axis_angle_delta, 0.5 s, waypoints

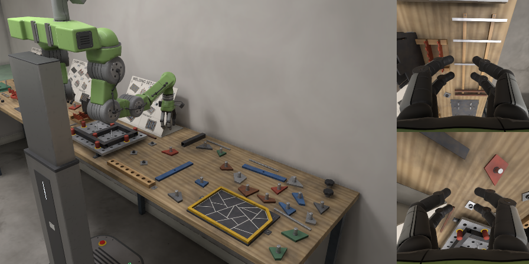R 504 -108 115, -1 0 -100, -89 -45 1, 44, tips 19 -30 146, 18 30 147, -18 30 147, -18 -30 146. L 275 550 155, 0 0 -100, -100 3 0, 34, tips 19 25 146, 18 -25 147, -18 -25 147, -18 25 147. Base. Camera -731 -1384 873, 69 59 -41, 65 -76 0

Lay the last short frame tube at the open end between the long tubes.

right position: 6.7 -5.1 -0.1; rotation: 0.00 -0.01 1.00 33.1; gripper: 4.4; thumb: 0.0 0.1 0.0; index: 0.0 0.0 0.0; middle: 0.0 -0.1 0.0; ring: 0.0 0.0 0.0
left position: 0.0 0.0 0.0; gripper: 3.4; thumb: 0.0 0.1 0.0; index: 0.0 -0.1 0.0; middle: 0.0 0.0 0.0; ring: 0.0 0.0 0.0
base: 0.0 0.0 0.0
